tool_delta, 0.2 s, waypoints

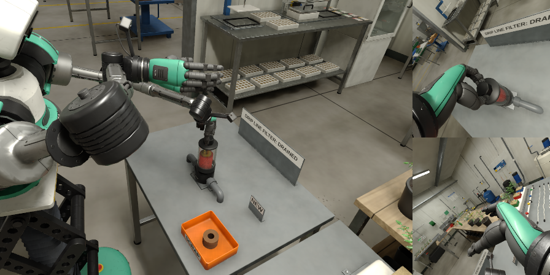R 17 314 712, 77 14 63, 64 -15 -75, 96, tips 15 -12 123, 21 106 124, 4 106 125, -13 107 122, -28 104 102. L 62 688 894, 0 100 -1, -24 -1 -97, 29, tips 16 -25 124, 24 -70 125, 7 -68 125, -10 -43 56, -22 -42 51. Base. Camera 910, 5 61 79, 100 -8 0

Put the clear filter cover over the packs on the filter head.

R500500500 L500501506500500498485t505460482i497522493m499521491r500500500l501500500
